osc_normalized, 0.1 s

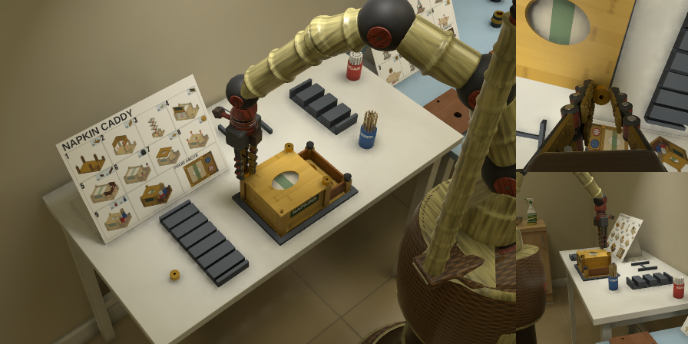R 475 446 126, 0 0 -100, -55 84 0, 23. Base. Camera -621 863 1447, 61 -25 -75, -38 -92 0

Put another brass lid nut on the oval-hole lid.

[0.001, 0.000, -0.012, 0.000, 0.000, -0.139, 0.80, 0.000, 0.000, 0.000]
